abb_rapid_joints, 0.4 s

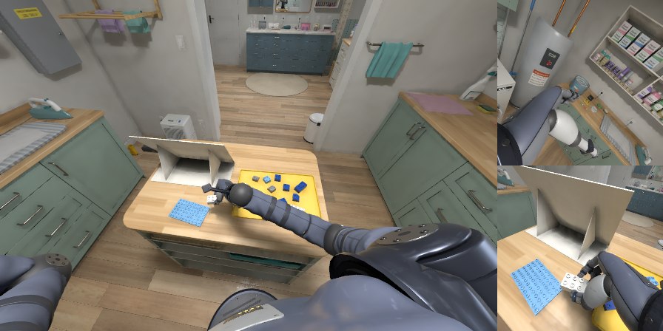R joints 17 22 -42 110 5 -68 75, 515 -46 109, 13 45 -88, 96 -28 0, 15, tips 15 26 124, 15 67 125, 6 45 63, -10 42 56, -22 42 51. L joints 53 16 32 133 -31 -102 64, 414 560 570, 89 35 -29, 38 -93 4, 96, tips 15 12 123, 21 -106 124, 4 -106 125, -13 -107 122, -28 -104 102. Torso joints 865. Base. Head -23 47. Camera 124 -31 705, 63 -26 -74, -38 -92 0
T_ROB_R: MoveAbsJ [17.2,21.7,-41.9,110.0,4.8,-68.3,74.9], vmax, fine, tool0;
T_ROB_R: g_MoveTo 15.1;
T_ROB_R: Set_thumb [15.1,25.6,124.1];
T_ROB_R: Set_index [14.7,66.7,125.3];
T_ROB_R: Set_middle [6.3,44.8,62.5];
T_ROB_R: Set_ring [-9.9,42.1,56.2];
T_ROB_R: Set_little [-21.8,41.9,51.1];
T_ROB_L: MoveAbsJ [52.7,16.4,31.6,133.0,-31.3,-102.3,64.4], vmax, fine, tool0;
T_ROB_L: g_MoveTo 96.0;
T_ROB_L: Set_thumb [15.0,12.0,123.1];
T_ROB_L: Set_index [21.1,-105.7,124.2];
T_ROB_L: Set_middle [4.0,-106.2,125.3];
T_ROB_L: Set_ring [-12.5,-106.9,121.5];
T_ROB_L: Set_little [-28.1,-104.4,102.2];
Set_torso [864.7];
Set_base [0.0,0.0,0.0];
Set_head [-22.6,47.4];

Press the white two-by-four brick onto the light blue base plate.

T_ROB_R: MoveAbsJ [17.9,4.7,-46.6,98.2,-16.9,-77.0,90.5], vmax, fine, tool0;
T_ROB_R: g_MoveTo 0.2;
T_ROB_R: Set_thumb [16.2,41.7,119.7];
T_ROB_R: Set_index [17.0,51.4,120.8];
T_ROB_R: Set_middle [6.3,44.8,62.4];
T_ROB_R: Set_ring [-10.0,42.3,56.0];
T_ROB_R: Set_little [-21.4,41.9,51.1];
T_ROB_L: MoveAbsJ [52.5,16.4,31.7,133.1,-31.1,-102.2,64.5], vmax, fine, tool0;
Set_torso [865.6];
